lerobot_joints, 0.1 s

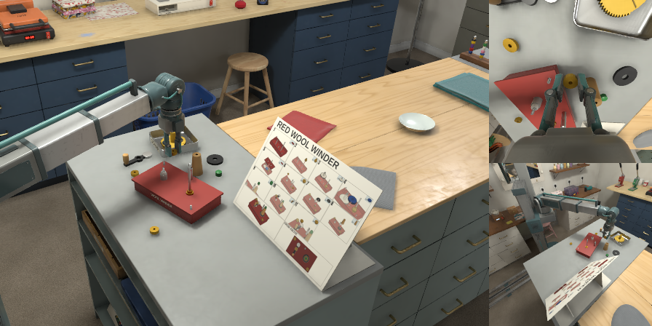R joints 54 95 158 158 0 -95 -82, 507 -625 81, 0 0 -100, 47 -88 0, 24. Torso joints 635. Base. Camera -911 -515 986, 80 -20 -56, -22 -98 4
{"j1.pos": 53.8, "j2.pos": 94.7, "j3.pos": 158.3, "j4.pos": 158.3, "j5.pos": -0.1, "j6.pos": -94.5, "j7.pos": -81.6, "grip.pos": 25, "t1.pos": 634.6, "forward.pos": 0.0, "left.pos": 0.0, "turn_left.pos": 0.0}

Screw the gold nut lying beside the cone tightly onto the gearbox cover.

{"j1.pos": 54.0, "j2.pos": 95.6, "j3.pos": 149.8, "j4.pos": 149.8, "j5.pos": 0.0, "j6.pos": -95.6, "j7.pos": -112.3, "grip.pos": 15, "t1.pos": 634.7, "forward.pos": 0.0, "left.pos": 0.0, "turn_left.pos": 0.0}
